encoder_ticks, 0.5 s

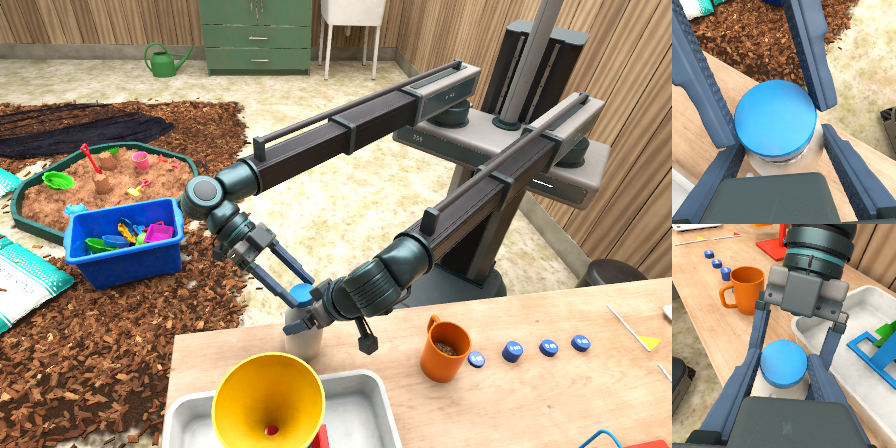R joints 9 227 230 56 -104 -99, 872 -112 975, -11 84 -54, 99 13 0, 47. L joints -9 213 236 34 -89 -89, 871 -99 905, -8 -55 -83, -99 14 0, 72. Torso joints 616. Camera 1245 174 1542, -65 -39 -65, -56 83 7
2155,227,230,2688,864,917,47,1942,213,236,2431,1033,1032,72,616

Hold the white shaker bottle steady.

2152,227,229,2689,866,919,8,1941,213,236,2430,1033,1033,63,616
